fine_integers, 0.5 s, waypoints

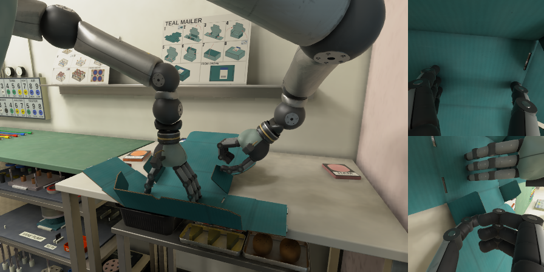R 580 -258 74, -2 71 -70, -1 70 71, 0, tips 0 2 144, 23 11 108, 0 11 108, -23 11 108. L 478 -131 17, 1 -1 -100, -3 100 -1, 126, tips 0 76 145, 23 -74 146, 0 -74 146, -23 -74 147. Base. Camera -68 -441 315, 91 35 -21, 36 -93 0
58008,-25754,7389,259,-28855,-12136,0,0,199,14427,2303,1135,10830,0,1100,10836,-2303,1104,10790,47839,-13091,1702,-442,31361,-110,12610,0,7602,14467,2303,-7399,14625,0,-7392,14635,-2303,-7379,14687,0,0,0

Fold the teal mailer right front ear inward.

54653,-35152,10553,-347,-29013,-12226,0,0,-1,14527,2303,1147,10822,0,1166,10820,-2303,1116,10782,47740,-12731,826,-485,31429,38,11739,0,7183,14681,2303,-6899,14925,0,-6959,14849,-2303,-6920,14843,-9,-2,-4
